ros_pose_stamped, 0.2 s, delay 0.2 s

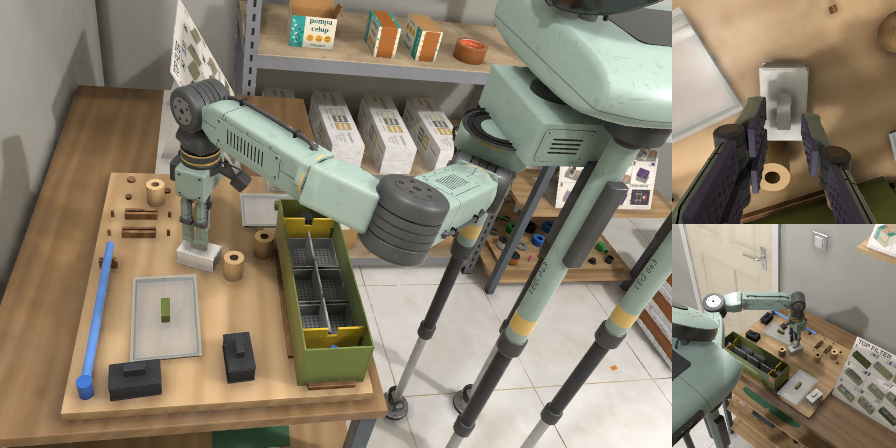R 723 -19 105, 0 0 -100, -40 -92 0, 26. Base. Camera 730 754 779, -24 -74 -63, -97 18 16
pose: {position: {x: 0.7235, y: -0.0187, z: 0.1055}, orientation: {x: 0.979, y: -0.205, z: 0.001, w: 0.001}}
gripper: {position: 0.0260}
base: {forward: 0.0000, left: 0.0000, turn_left: 0.000}

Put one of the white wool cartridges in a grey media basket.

pose: {position: {x: 0.7236, y: -0.0187, z: 0.0747}, orientation: {x: 0.979, y: -0.205, z: 0.002, w: 0.001}}
base: {forward: -0.0002, left: 0.0002, turn_left: 0.000}
